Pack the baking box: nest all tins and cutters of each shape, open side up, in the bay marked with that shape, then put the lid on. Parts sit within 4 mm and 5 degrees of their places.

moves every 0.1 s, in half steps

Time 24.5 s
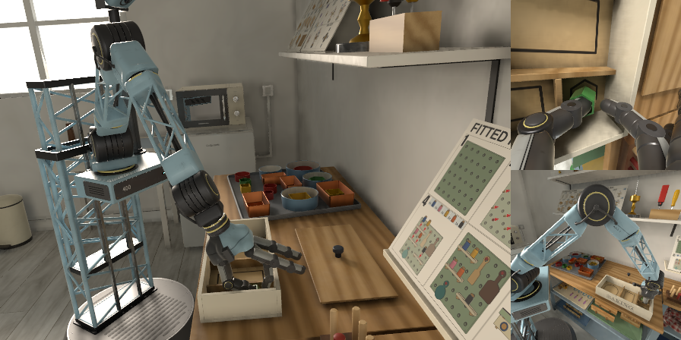C517 R491638452544590500590456504012t500481676i530617663m500516678r470614666e410493515

R500484500i500508493r500506495
R500470502
R498460502i500503497
R500466500r500505496
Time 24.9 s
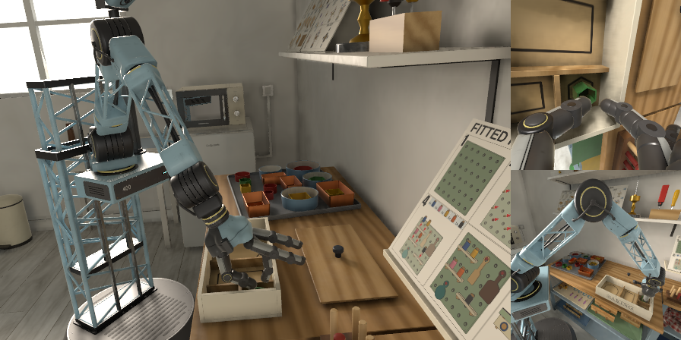C517 R491631452544590500590456504012t500481676i530624657m500517678r470617664e410490517

R500480498r500505496
Rr500505496
Rr500505495
hold
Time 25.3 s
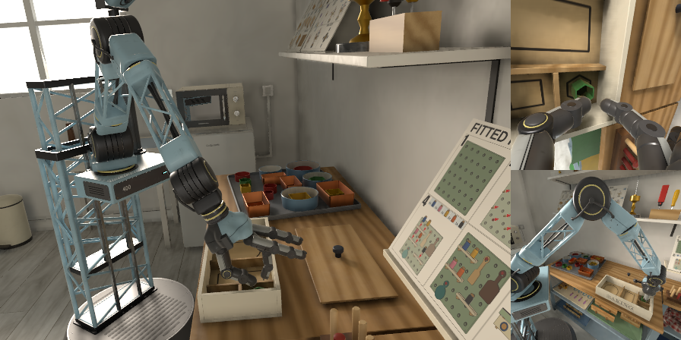C517 R491630452544590500590456504012t500481676i530624657m500517678r470621660e409489518

R500486502r500504496
R500462504r500503497
R499446520500502502500r500503497e504464542
R499448546500506504500
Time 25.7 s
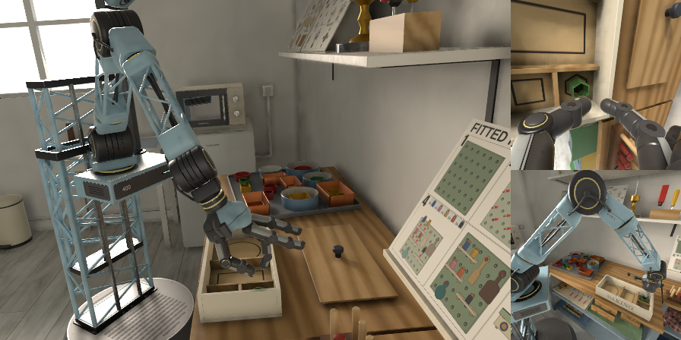C517 R491623454543590500590457503012t500481676i530624657m500517678r470619662e409485522

R502466576500508506500r500503497
R499486592500510506500r500503497
R498498598502512506500r500503497
R498502602502514508500r500503497
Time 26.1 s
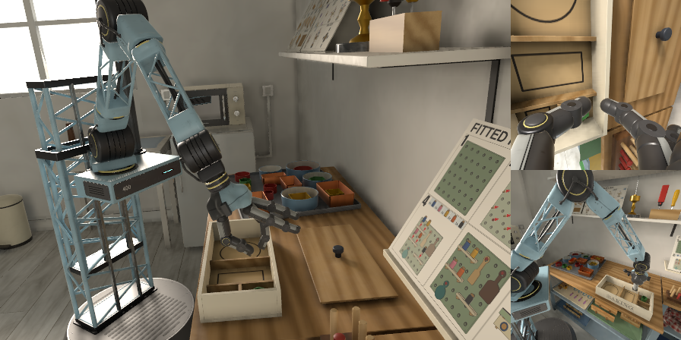C517 R490620472540592497592460496012t500481676i530624657m500517678r470617663e409475535

R500502602502514508500r500503497
R500502602502512508500r500504496
R498504600502512506500
R498502602502512506500r500506495
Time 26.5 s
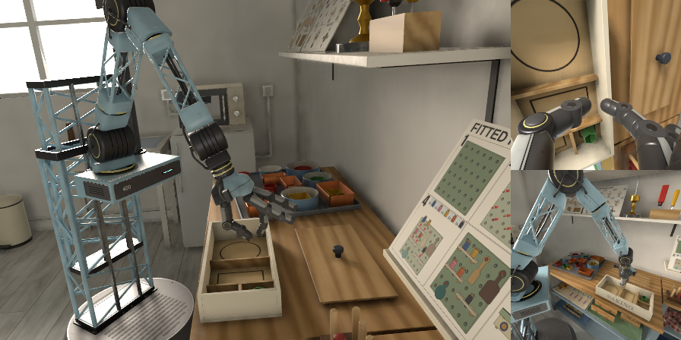C517 R490620493536593494592464487012t500481676i530624657m500517678r470615665e411469549

R498502602502512508500
R498502602502512508500
R498504602502512508500r500505496
R498502602502512508500r500505496
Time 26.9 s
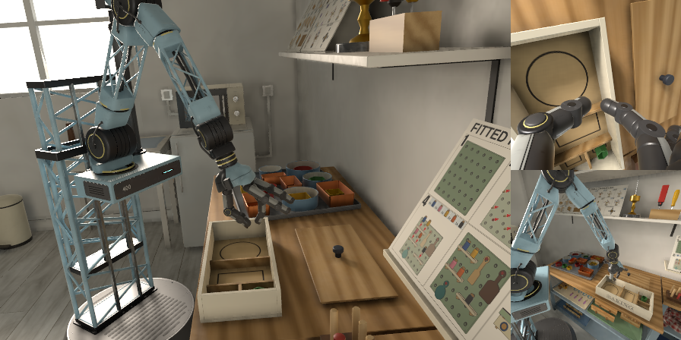C517 R489621514531595491592468479012t500481676i530624657m500517678r470620662e413464564

R498504600504512508500r500505496e503484558
R498502600504512508500r500504496e495486548
R498502598502512506500e495486546
R500502602502512506500e497488550
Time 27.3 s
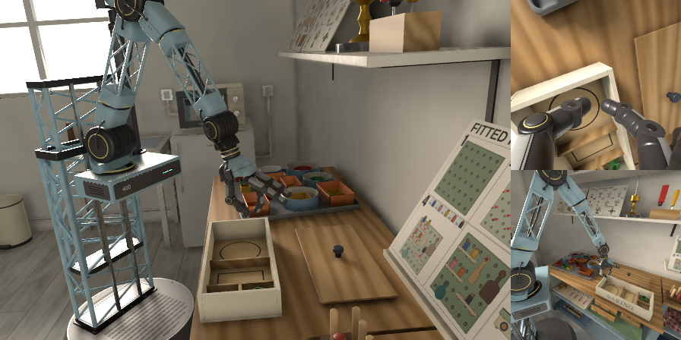C517 R488621534526596490591472470012t500481676i530624657m500517678r470624658e412461575

R498504604504514506500e497490548
R498504600504514508500e497492544
R498502600504512508500e496494540
R498502600502512506500e496494536
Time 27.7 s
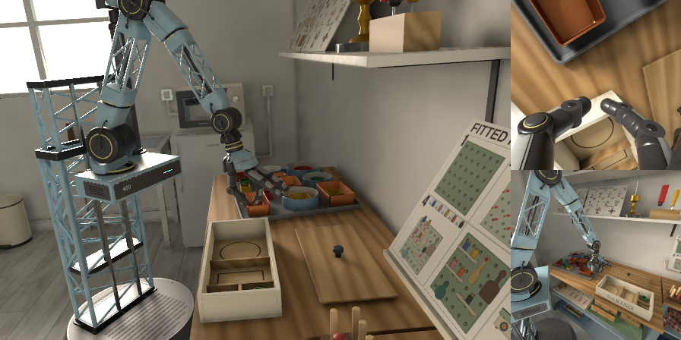C517 R487622555520597490589477462012t500481676i530624657m500517678r470624657e411459585

R496502600504514506500e496494532
R498502600504514506500e502496536
R500502600504512506500e502498538
R500502600504512506500e502500528
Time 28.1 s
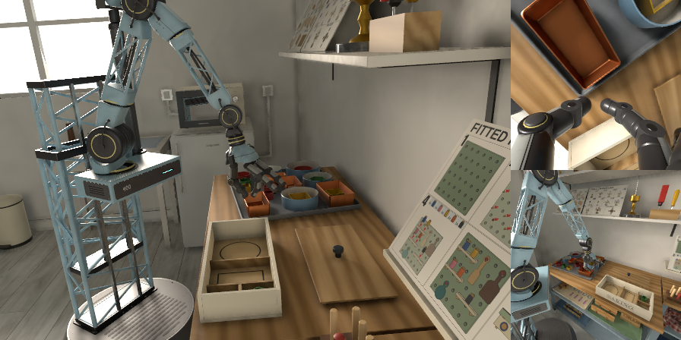C517 R486622576516598490586481453012t500481676i530624657m500517678r470624657e411458592

R498502600504512506500e501500514
R498502598504512504500e506502504
R498502600504512504500e508502502
R498502600506514504500e512506505
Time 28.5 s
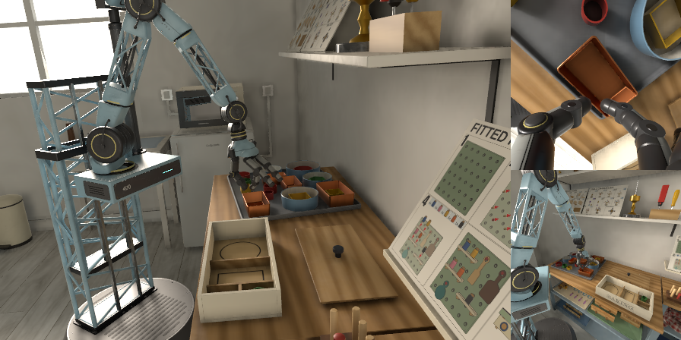C517 R485623596512599490582485445012t500481676i530624657m500517678r470624657e412459595

R498504600506514506500e516508503
R498504600506512506500e522510501
R498502600506512504500e524510501
R500502600506512504500e526510506
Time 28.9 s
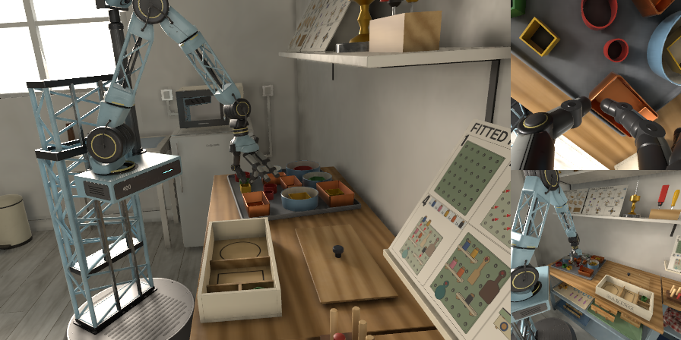C517 R485623617507599493577490437012t500481676i530624657m500517678r470624657e416460597

R498502600506512504500e530514504
R498504600506512504500e534518500
R498502598506512504500e534520500
R498504598506512504500e540522500
